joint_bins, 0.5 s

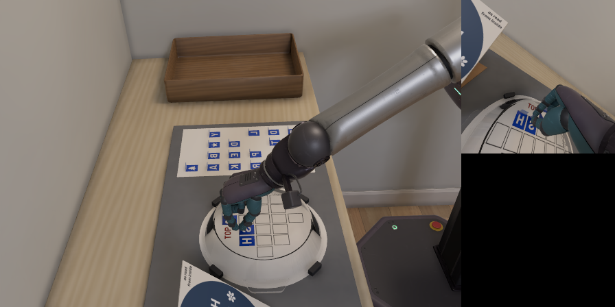R joints -59 72 -43 68 18 21 43, 651 347 75, 7 -1 -100, 99 -11 7, 0, tips 15 40 124, 17 53 125, 6 45 64, -10 41 57, -21 41 52. Torso joints 755. Base. Camera 636 947 750, 3 -77 -63, -100 0 -4

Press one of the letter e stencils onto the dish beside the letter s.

139 102 137 155 123 115 106 13 129 124 128 127 132 128 128 127 135 128 127 133 128 128 131 128 128 128 128
